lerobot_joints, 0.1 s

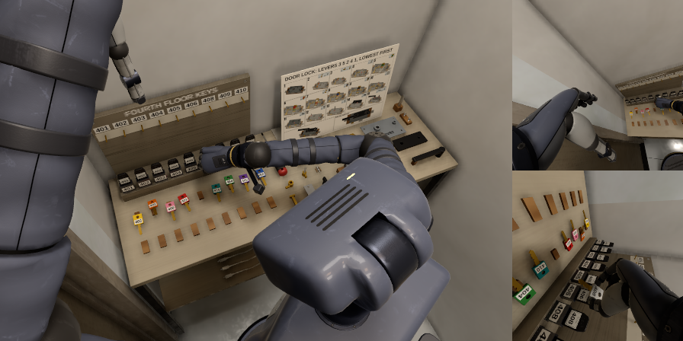R joints 36 50 -55 111 21 -43 -19, 592 -200 139, 69 -30 -66, 39 92 -1, 13, tips 15 27 124, 16 66 125, 7 44 65, -10 41 58, -22 41 52. L joints 155 12 -91 59 112 -108 50, 413 48 762, 0 0 -100, -100 0 0, 96, tips 15 12 123, 21 -106 124, 4 -106 125, -13 -107 122, -28 -104 102. Torso joints 816. Base. Camera 53 176 1061, 37 -40 -84, -73 -69 1
{"right_j1.pos": 36.3, "right_j2.pos": 49.9, "right_j3.pos": -54.9, "right_j4.pos": 110.7, "right_j5.pos": 21.3, "right_j6.pos": -43.2, "right_j7.pos": -18.9, "right_grip.pos": 13, "right_thumb_x.pos": 14.9, "right_thumb_y.pos": 27.5, "right_thumb_z.pos": 124.4, "right_index_x.pos": 15.5, "right_index_y.pos": 66.3, "right_index_z.pos": 125.2, "right_middle_x.pos": 6.7, "right_middle_y.pos": 44.0, "right_middle_z.pos": 64.6, "right_ring_x.pos": -9.7, "right_ring_y.pos": 41.0, "right_ring_z.pos": 57.9, "right_little_x.pos": -21.6, "right_little_y.pos": 40.9, "right_little_z.pos": 52.4, "left_j1.pos": 155.1, "left_j2.pos": 12.2, "left_j3.pos": -91.0, "left_j4.pos": 58.8, "left_j5.pos": 111.7, "left_j6.pos": -108.1, "left_j7.pos": 49.9, "left_grip.pos": 100, "left_thumb_x.pos": 15.0, "left_thumb_y.pos": 12.0, "left_thumb_z.pos": 123.1, "left_index_x.pos": 21.1, "left_index_y.pos": -105.7, "left_index_z.pos": 124.2, "left_middle_x.pos": 4.0, "left_middle_y.pos": -106.2, "left_middle_z.pos": 125.3, "left_ring_x.pos": -12.5, "left_ring_y.pos": -106.9, "left_ring_z.pos": 121.5, "left_little_x.pos": -28.1, "left_little_y.pos": -104.4, "left_little_z.pos": 102.2, "t1.pos": 816.0, "forward.pos": 0.0, "left.pos": 0.0, "turn_left.pos": 0.0}

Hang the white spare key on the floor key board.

{"right_j1.pos": 30.3, "right_j2.pos": 52.0, "right_j3.pos": -50.4, "right_j4.pos": 114.4, "right_j5.pos": 4.7, "right_j6.pos": -40.3, "right_j7.pos": -15.7, "right_grip.pos": 0, "right_thumb_x.pos": 16.0, "right_thumb_y.pos": 34.9, "right_thumb_z.pos": 122.2, "right_index_x.pos": 16.4, "right_index_y.pos": 59.5, "right_index_z.pos": 123.4, "right_middle_x.pos": 6.7, "right_middle_y.pos": 44.0, "right_middle_z.pos": 65.3, "right_ring_x.pos": -9.8, "right_ring_y.pos": 41.1, "right_ring_z.pos": 57.8, "right_little_x.pos": -21.3, "right_little_y.pos": 40.9, "right_little_z.pos": 52.3, "left_j1.pos": 155.1, "left_j2.pos": 12.2, "left_j3.pos": -91.0, "left_j4.pos": 58.8, "left_j5.pos": 111.6, "left_j6.pos": -108.0, "left_j7.pos": 49.9, "left_grip.pos": 100, "left_thumb_x.pos": 15.0, "left_thumb_y.pos": 12.0, "left_thumb_z.pos": 123.1, "left_index_x.pos": 21.1, "left_index_y.pos": -105.7, "left_index_z.pos": 124.2, "left_middle_x.pos": 4.0, "left_middle_y.pos": -106.2, "left_middle_z.pos": 125.3, "left_ring_x.pos": -12.5, "left_ring_y.pos": -106.9, "left_ring_z.pos": 121.5, "left_little_x.pos": -28.1, "left_little_y.pos": -104.4, "left_little_z.pos": 102.2, "t1.pos": 816.0, "forward.pos": 0.1, "left.pos": 0.0, "turn_left.pos": 0.0}
